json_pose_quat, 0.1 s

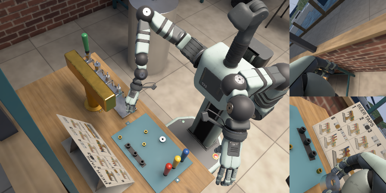R 448 -209 159, 7 5 -100, 89 44 8, 29, tips 12 18 104, 20 60 105, 5 60 105, -9 35 47. L 498 301 542, 1 0 -100, -66 -75 0, 81, tips 13 10 103, 18 -89 104, 3 -89 105, -11 -90 102. Base. Camera 862 337 1237, -39 -43 -81, -80 60 7
{"right": {"position": [0.448, -0.209, 0.159], "rotation": [0.017, 0.526, 0.849, 0.038], "gripper": 0.029, "thumb": [0.012, 0.018, 0.104], "index": [0.020, 0.060, 0.105], "middle": [0.005, 0.060, 0.105], "ring": [-0.009, 0.035, 0.047]}, "left": {"position": [0.498, 0.301, 0.542], "rotation": [0.001, -0.935, 0.353, -0.004], "gripper": 0.081, "thumb": [0.013, 0.010, 0.103], "index": [0.018, -0.089, 0.104], "middle": [0.003, -0.089, 0.105], "ring": [-0.011, -0.090, 0.102]}, "base": [0.000, 0.000, 0.000]}

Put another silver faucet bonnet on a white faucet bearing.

{"right": {"position": [0.431, -0.233, 0.198], "rotation": [0.015, 0.456, 0.889, 0.035], "gripper": 0.014, "thumb": [0.013, 0.027, 0.102], "index": [0.019, 0.055, 0.104], "middle": [0.005, 0.057, 0.104], "ring": [-0.009, 0.036, 0.047]}}
